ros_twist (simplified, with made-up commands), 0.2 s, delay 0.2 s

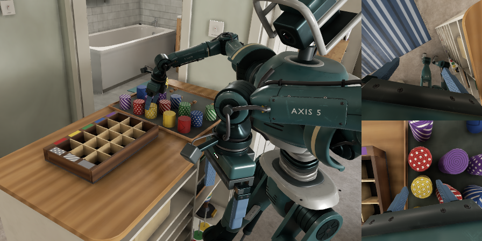R 314 -585 72, 20 -15 -97, -61 -79 -1, 72. L 370 259 252, 0 0 -100, 0 -100 0, 110. Base. Camera 609 661 659, -30 -84 -46, -95 31 6

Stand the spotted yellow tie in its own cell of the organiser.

right_twist: {linear: {x: -0.003, y: -0.002, z: -0.001}, angular: {x: 0.00, y: 0.00, z: 0.00}}
right_gripper: {position: 0.049}
left_twist: {linear: {x: 0.000, y: 0.000, z: 0.000}, angular: {x: 0.00, y: 0.00, z: 0.00}}
left_gripper: {position: 0.110}
cmd_vel: {linear: {x: 0.000, y: 0.000}, angular: {z: 0.00}}
